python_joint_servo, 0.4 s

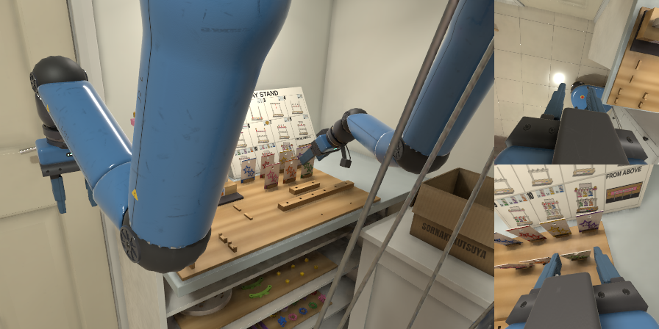R joints 30 14 77 25 -55 -38, 619 -437 85, 69 0 -72, 0 -100 0, 64. L joints 10 13 108 0 -114 -10, 507 289 179, 12 2 -99, 0 -100 -2, 42. Torso joints 802. Base. Camera -127 353 483, 76 -53 -37, -57 -82 2
right.servo_j([0.522, 0.250, 1.348, 0.440, -0.952, -0.657])
right.gripper.move(0.064)
left.servo_j([0.171, 0.219, 1.889, 0.001, -1.989, -0.175])
left.gripper.move(0.042)
torso.move(0.802)
base.move(0.000, 0.000, 0.000)

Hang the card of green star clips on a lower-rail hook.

right.servo_j([0.510, 0.282, 1.246, 0.456, -0.877, -0.687])
right.gripper.move(0.024)
left.servo_j([0.171, 0.218, 1.890, 0.001, -1.990, -0.175])
